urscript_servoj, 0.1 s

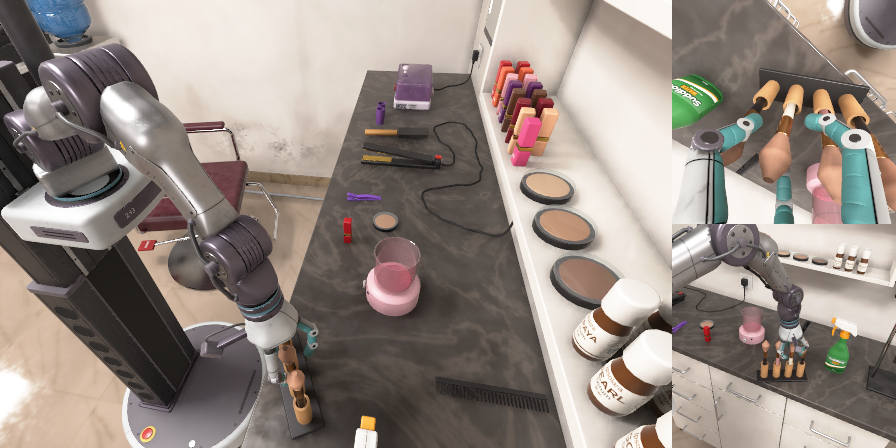R joints 25 58 82 27 -122, 501 -207 126, 19 -9 -98, -11 99 -11, 48, tips 0 -31 123, 26 15 123, -26 15 123. Torso joints 783. Camera 637 -450 654, -15 72 -67, 98 18 -3
servoj([0.4401, 1.0182, 1.4294, 0.4775, -2.1335])
rq_move(153)
set_thumb([0.000, -0.031, 0.123])
set_index([0.026, 0.015, 0.123])
set_middle([-0.026, 0.015, 0.123])
set_torso([0.783])

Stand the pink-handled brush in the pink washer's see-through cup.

servoj([0.4406, 1.0095, 1.4385, 0.4769, -2.1340])
set_middle([-0.027, 0.015, 0.123])
